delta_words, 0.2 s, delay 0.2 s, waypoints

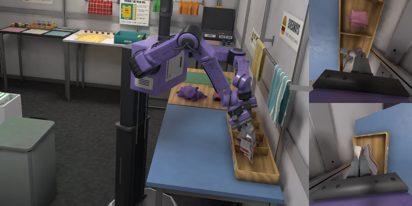R 483 722 1441, 54 81 -22, -83 55 0, 7. L 518 700 1588, 32 95 -6, 94 -33 -12, 2. Base. Camera 1709, 2 37 93, 100 -6 0

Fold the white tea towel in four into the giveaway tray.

R right 17 down 2 near 4 tipnear 5 ccw 2 tipright 5 close 2 L right 14 down 3 near 2 tipaway 0 open 1 B500500500
